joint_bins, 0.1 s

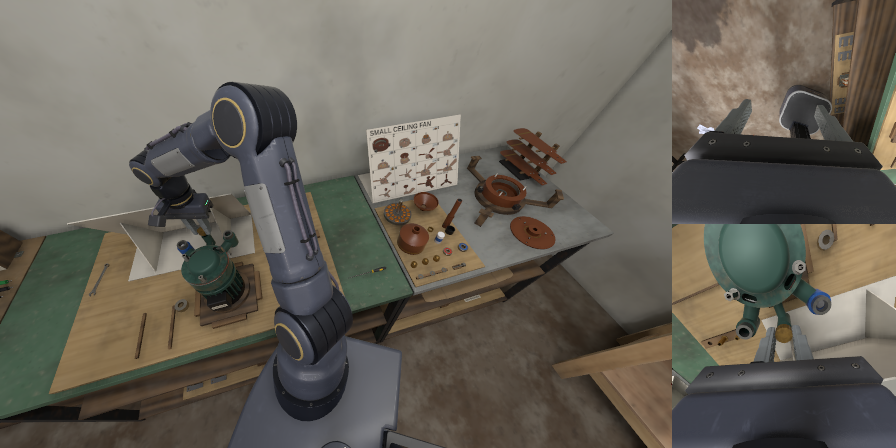R joints 28 23 12 92 -27 62 -111, 454 -392 238, 0 0 -100, 96 27 0, 24. L joints -34 32 -77 86 16 73 -26, 436 400 324, 0 -1 -100, 26 -96 1, 92. Torso joints 565. Base. Head -76 52. Camera -9 -74 792, 14 -60 -78, -97 -24 0

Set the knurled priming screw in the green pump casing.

128 129 128 128 128 126 128 1 128 128 128 128 128 128 128 214 128 128 128 128 128 128
